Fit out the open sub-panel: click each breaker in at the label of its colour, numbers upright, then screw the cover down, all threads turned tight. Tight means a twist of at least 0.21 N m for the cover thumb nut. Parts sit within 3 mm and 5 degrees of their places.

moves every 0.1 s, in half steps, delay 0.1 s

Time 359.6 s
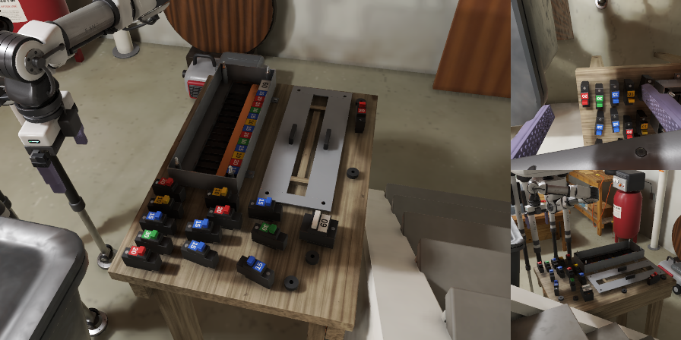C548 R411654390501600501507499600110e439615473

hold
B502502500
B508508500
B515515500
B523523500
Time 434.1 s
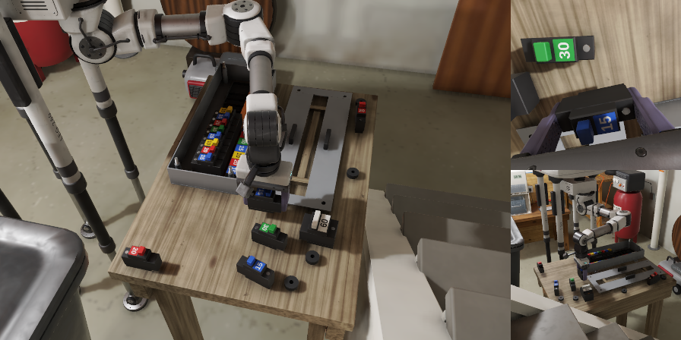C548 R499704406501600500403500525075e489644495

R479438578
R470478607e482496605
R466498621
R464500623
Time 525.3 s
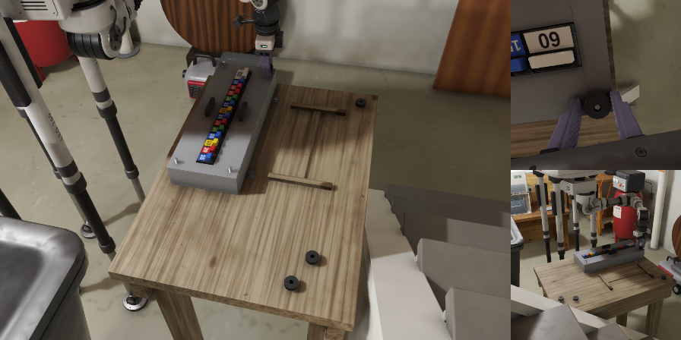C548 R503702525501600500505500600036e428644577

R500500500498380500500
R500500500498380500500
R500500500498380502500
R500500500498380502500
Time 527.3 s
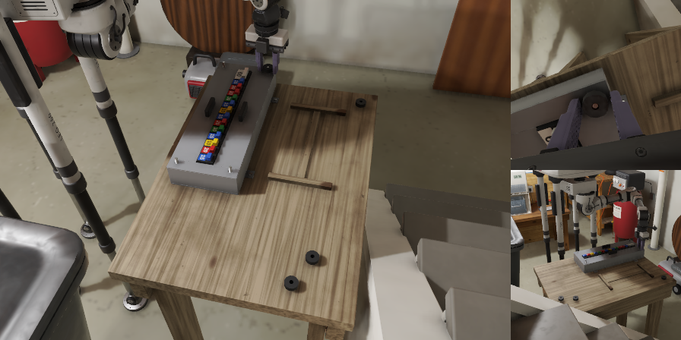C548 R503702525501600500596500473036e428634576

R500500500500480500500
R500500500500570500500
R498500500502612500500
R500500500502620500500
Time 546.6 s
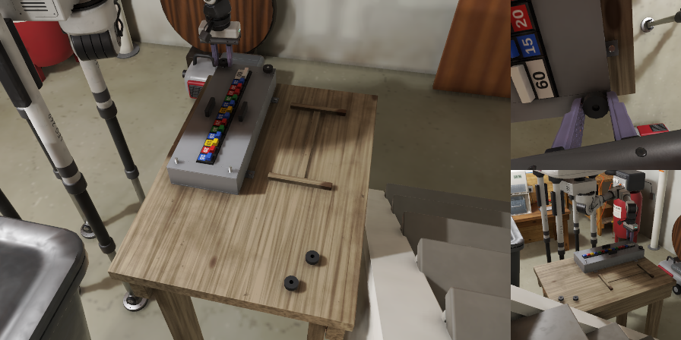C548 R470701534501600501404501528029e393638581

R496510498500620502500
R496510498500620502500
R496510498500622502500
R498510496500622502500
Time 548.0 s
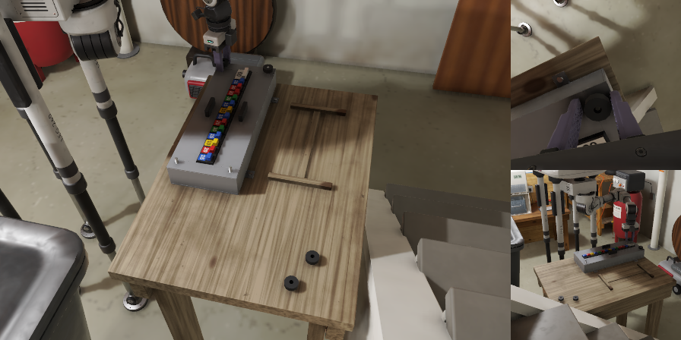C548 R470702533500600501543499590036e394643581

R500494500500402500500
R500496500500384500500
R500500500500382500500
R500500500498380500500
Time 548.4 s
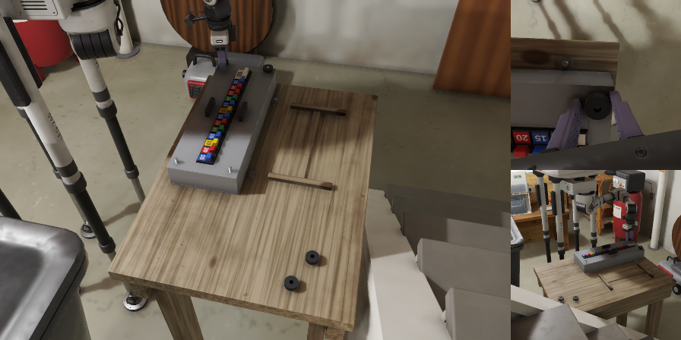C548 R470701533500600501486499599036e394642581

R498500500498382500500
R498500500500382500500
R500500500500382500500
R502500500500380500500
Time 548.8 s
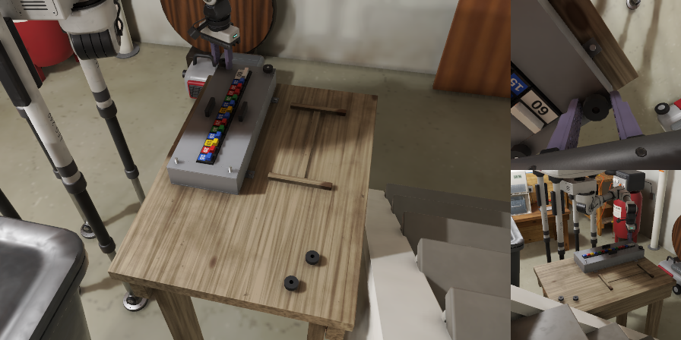C548 R470701533500600501409500542036e393638581

R500500500500380500500
R500500500498382500500e498492498
R500500500498382500500
R500500500500382500500
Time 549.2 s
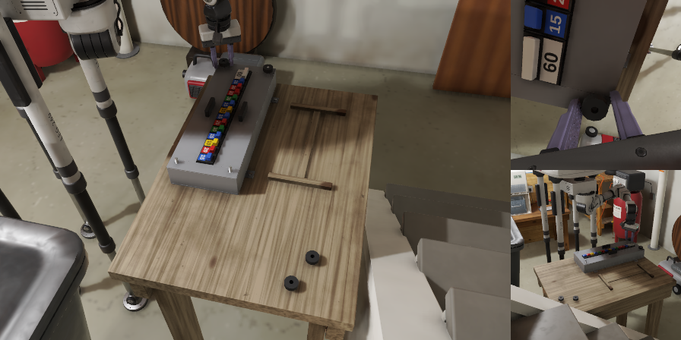C548 R470701533500600500406500466036e393636580

R500500500500382500500
R500500500500382500500
R500500500500380500500e500488498
R500500500500380498500
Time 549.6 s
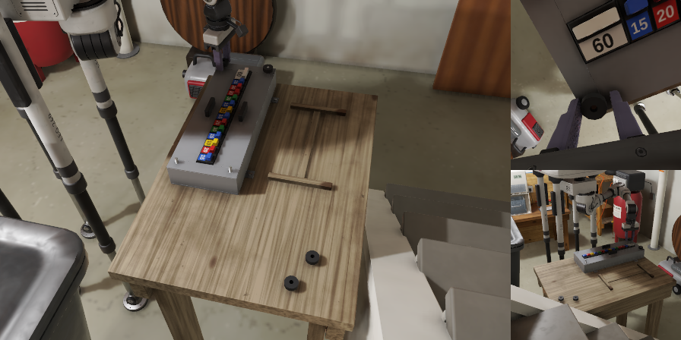C548 R470701533500600501468500405036e393631580

R500500500500382498500
R500500500498382500500
R500500500498382500500
R500500500500382500500
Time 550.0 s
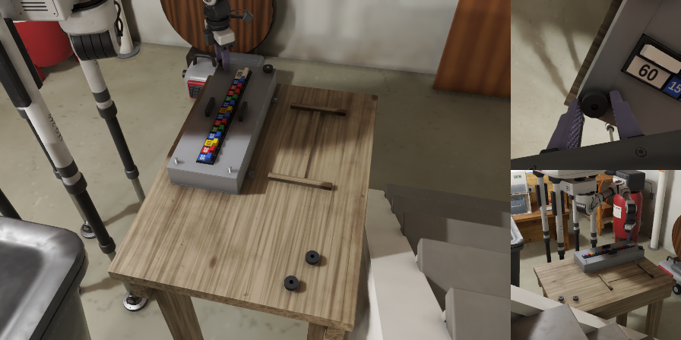C548 R470701533500600500553500416036e393628579

R500500500500382500488e502482496
R500500500498380500500
R500500500498396500500
R500500500500480500500
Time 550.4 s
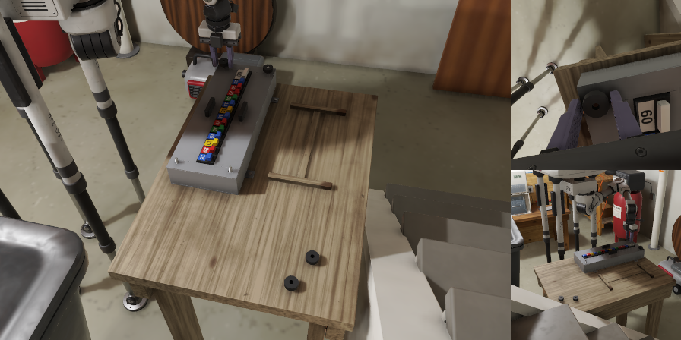C548 R470701533500600500599500489036e394623578

R500500500502570500500
R498500500502614500500
R498500500500620500500
R500500500500620500496
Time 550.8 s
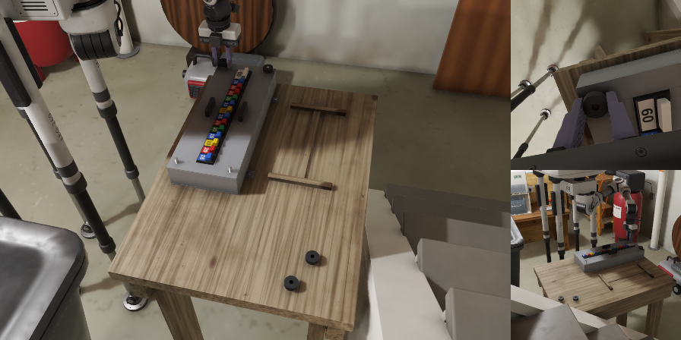C548 R470701533501600501592500462027e394624578

R500500500502620500500e501528506
R500500498502620500500
R500500498502620500500
R500500498500620500500
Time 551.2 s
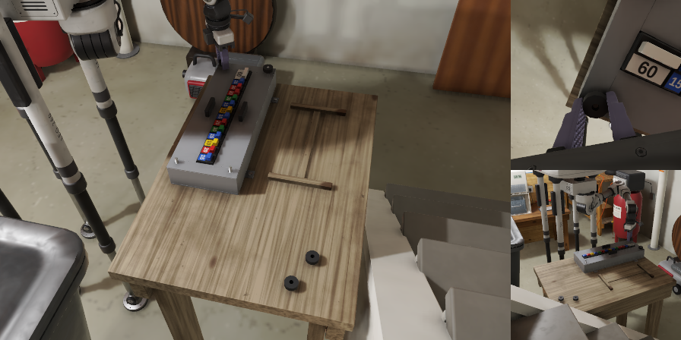C548 R470702534500600500528500404027e393630579

R500500498500620500500
R500500496500620500500
R500500496500620500500
R500500496500620500500
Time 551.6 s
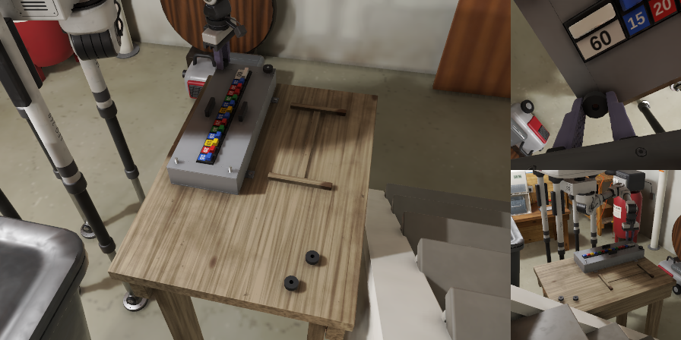C548 R470702534500600500442500418027e393633580

R501500494500620500500
R499500494502620500500
R499502494500620500500
R499502494500622500500
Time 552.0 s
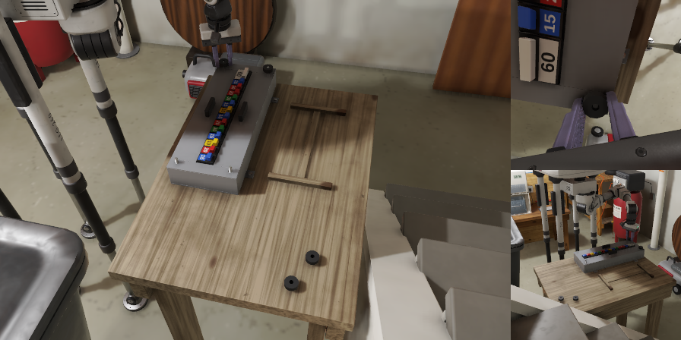C548 R470702534500600501400500494027e393636581

R497502494500622500500e500522502
R497502494500620502500
R497502494500620502500
R495502493500620502500
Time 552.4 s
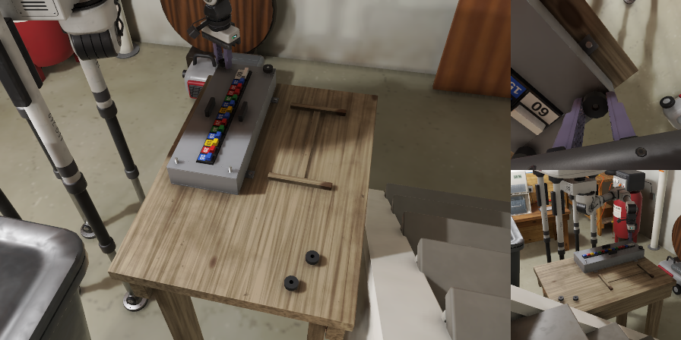C548 R470702534501600501434500575027e393640581

R494502495500620502510
R494502495500620502509
R494502495502612502500
R494502495502570502500
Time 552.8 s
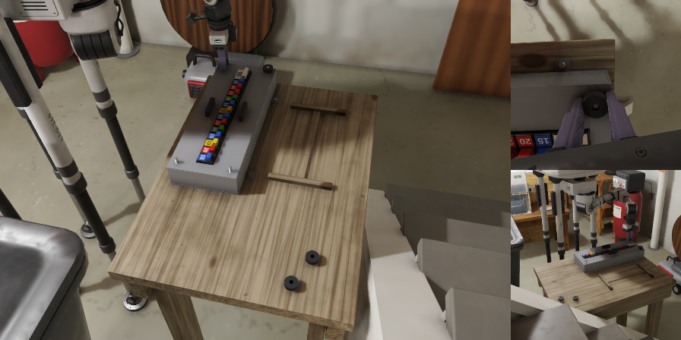C548 R470702534501600500517499599027e393642581

R494500497500526502500
hold
hold
hold
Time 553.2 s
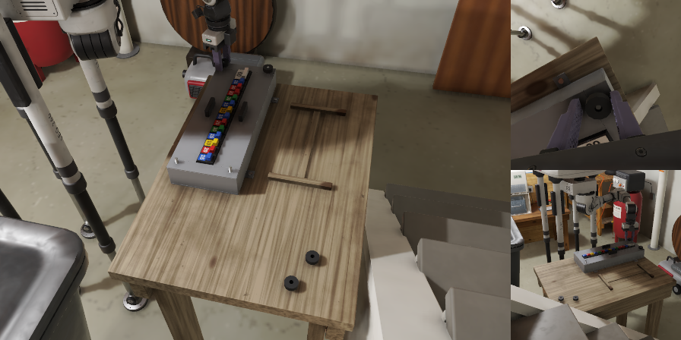C548 R470702533500600500547500588036e393643581

hold
R500500500500450500500e504502498
R500500500500400500500
R500500500500382500500
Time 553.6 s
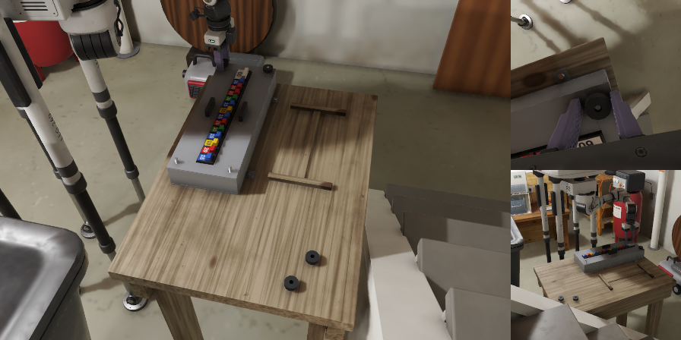C548 R470702533500600501512499599036e393642581

R500500500500380500500
R500500500498380500500
R500500500498380500500
R500500500500380500500e500494500
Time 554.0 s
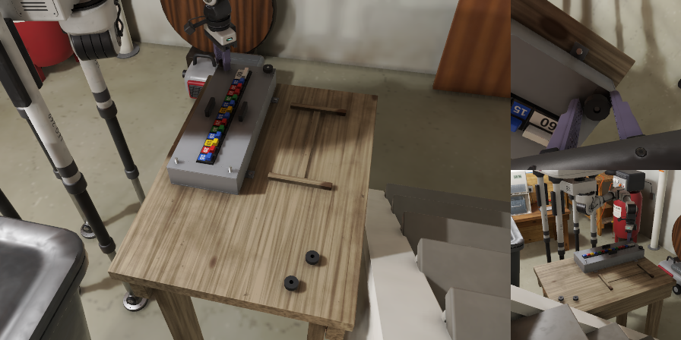C548 R470702533500600500438500579036e393640581

R502500500500380500500
R500500500500380500500
R500500500500380500500
R500500500500382500500
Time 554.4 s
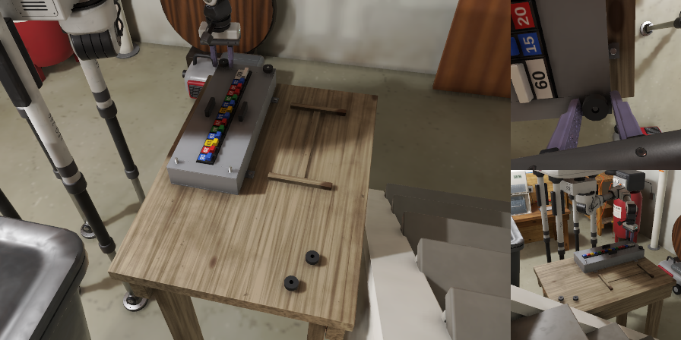C548 R470702533500600501401500489036e393637581

R500500500498382500500
R500500500498380498500
R500500500500380500500e500488498
R500500500500380500500
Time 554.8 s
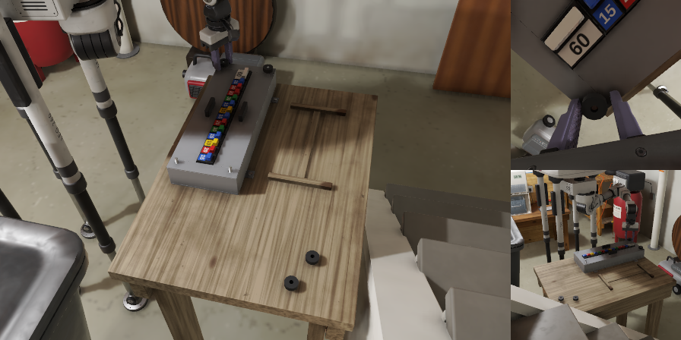C548 R470702533500600500437501422036e393634580

R500500500500380500500
R500500500500380500500
R500500500498380500500
R500500500498380500500e496486498
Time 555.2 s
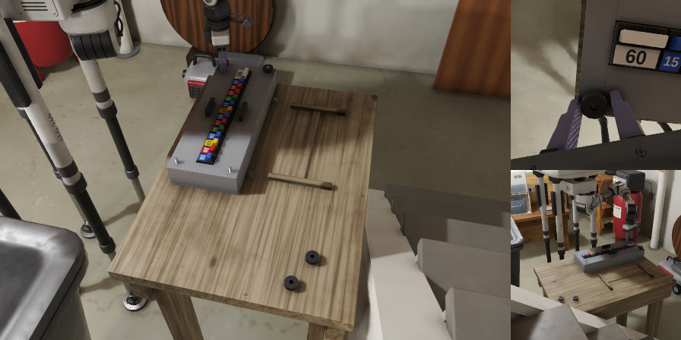C548 R470702533500600500533500406036e393629579

R500500500500382500500
R500500500500382500500
R500500500500380500487
R500500500500380500500e500482496
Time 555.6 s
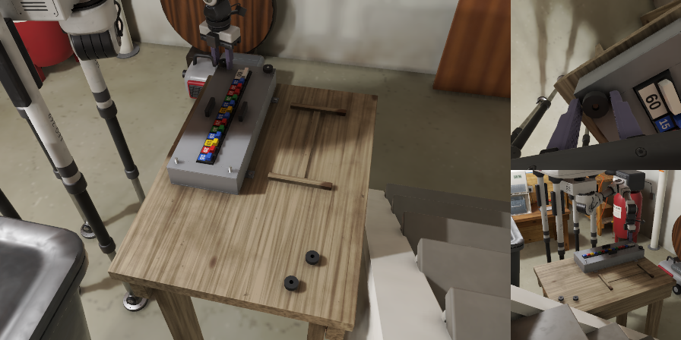C548 R470702533500600500590500456036e394626579

R500500500500396500500
R500500500500480500500
R498500500500570500500
R498500500500612500500
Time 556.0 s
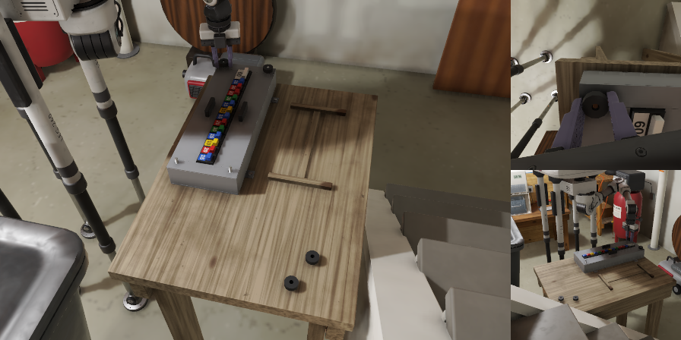C548 R470702533501600500600500494029e394623578

R498500500502620500500
R500500500502620500500
R500500500502620500500
R500500500500620500500e502526504
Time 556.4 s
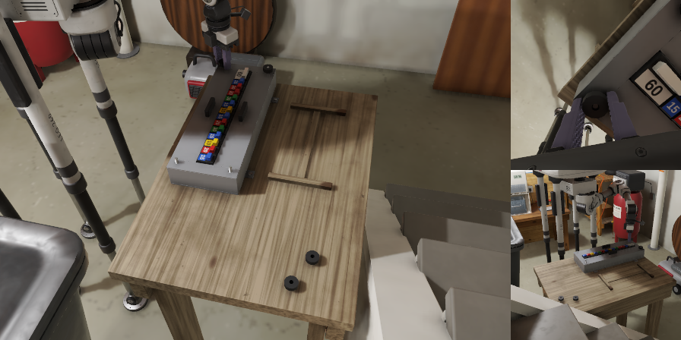C548 R470702533501600500558500419029e393627579

R500500498500620500500
R500500498502620500500
R500500498502620500500
R500500496500620500500
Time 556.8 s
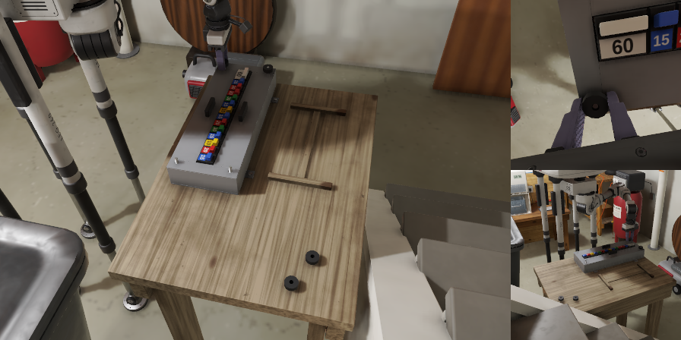C548 R470702534500600501472501404029e393632580

R500500496500620500500
R501500494500620500500
R501500494500620500500
R499500494500620500500
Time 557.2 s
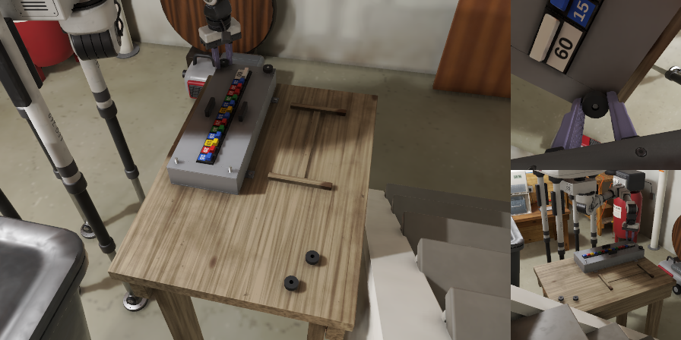C548 R470702534500600501408500461029e393635580

R499500494500620500500
R499500494500620500500e502522502
R497500492500620500500
R497500494500620500500
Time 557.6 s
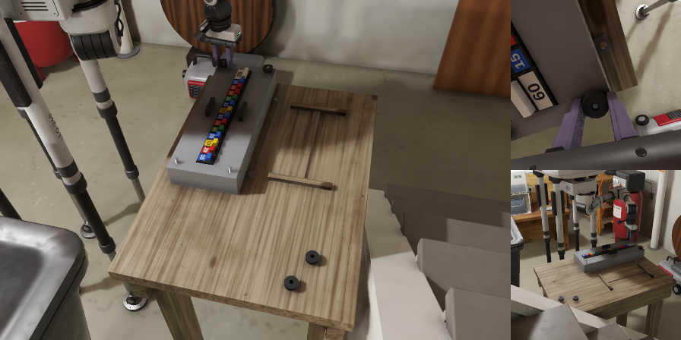C548 R470702534501600501412500548029e393639581

R495500493500620502500
R495500493500620502500
R495500493500620502510
R494500495502620502507
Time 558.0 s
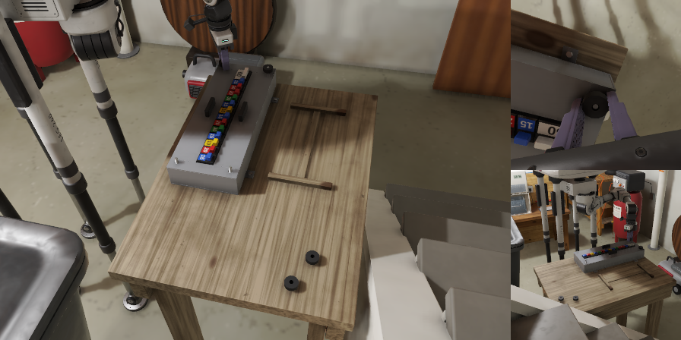C548 R470702534501600501483500598029e393641581

R494500495502612502500
R496500498500570502500
R500502500500526502500
hold
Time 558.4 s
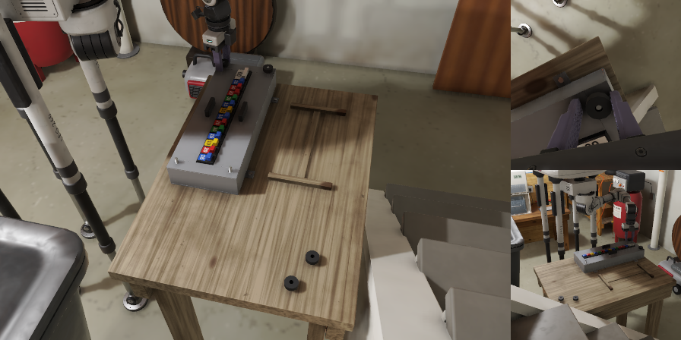C548 R470702533500600500546500589036e393643581

hold
hold
hold
R500500500500450500500
R500498500500400500500
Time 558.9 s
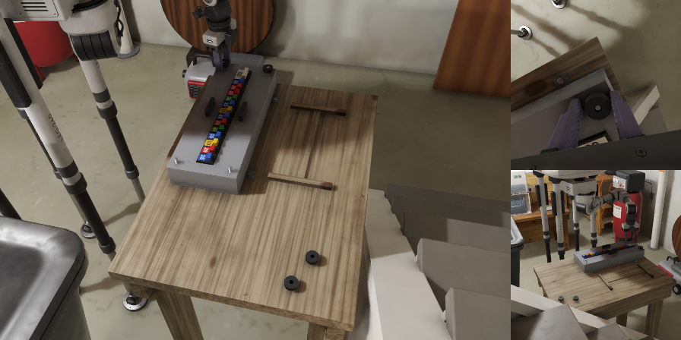C548 R470702533500600501533500594036e394642581

R500498500500382500500e500496500
R500500500500380500500
R500500500500380500500
R500500500500380500500
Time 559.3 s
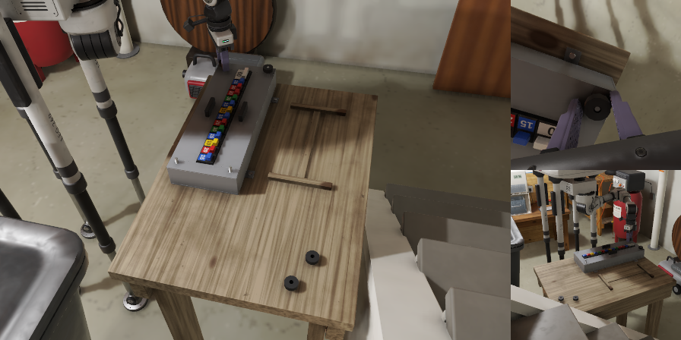C548 R470702533500600501447499585036e394641581

R500500500500380498500
R500500500498380498500
R500500500498382500500
R500500500500382500500e504492498
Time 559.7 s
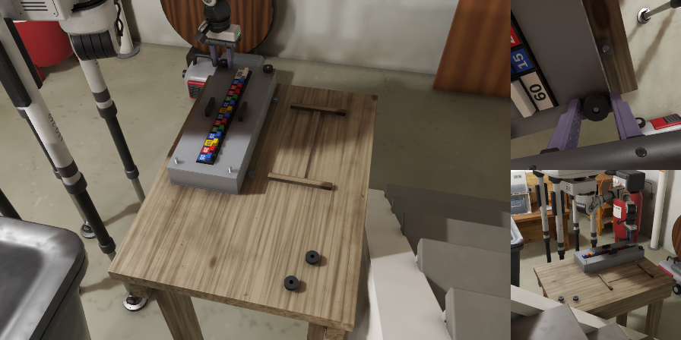C548 R470702533501600500403501522036e393638581

R500500500500380500500
R500500500498380500500
R500500500498380500500
R500500500500380500500
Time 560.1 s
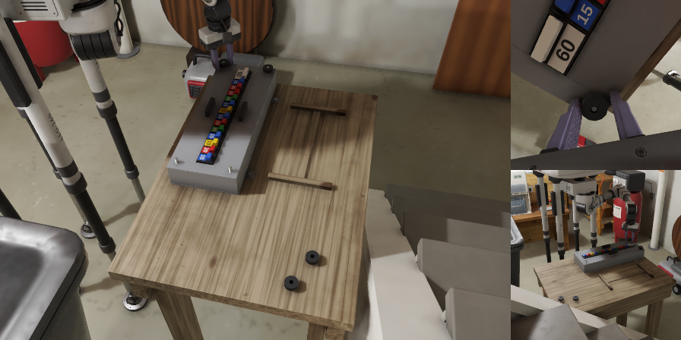C548 R470702533500600500422500438036e393636580

R500500500500380500500
R500500500500382500500
R500500500500382500500e498490500
R500500500498380500500
